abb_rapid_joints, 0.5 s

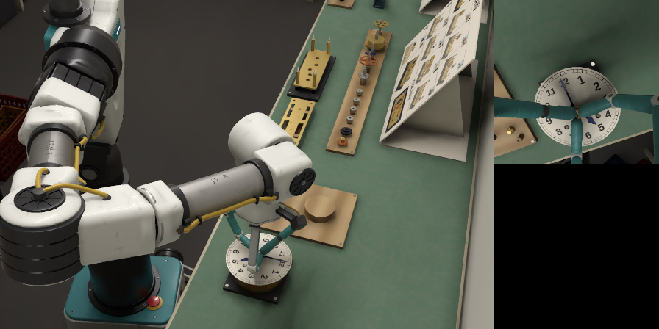R joints -26 107 27 123 -80 77 18, 379 -311 41, 1 3 -100, -92 -39 -2, 6, tips 0 -7 165, 8 5 166, -10 6 166. Torso joints 299. Camera 406 -1067 983, -5 73 -68, 100 7 0
MoveAbsJ [-26.2,106.7,27.1,123.3,-80.0,77.0,17.5], vmax, fine, tool0;
g_MoveTo 5.7;
Set_thumb [0.0,-7.0,165.1];
Set_index [8.4,4.8,166.4];
Set_middle [-9.6,5.5,166.1];
Set_torso [298.8];

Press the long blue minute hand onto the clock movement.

MoveAbsJ [-28.4,107.4,26.4,122.8,-80.8,74.8,17.4], vmax, fine, tool0;
g_MoveTo 0.0;
Set_thumb [0.0,-0.8,161.6];
Set_index [-3.5,-2.0,160.0];
Set_middle [1.4,-1.2,160.6];
Set_torso [297.9];
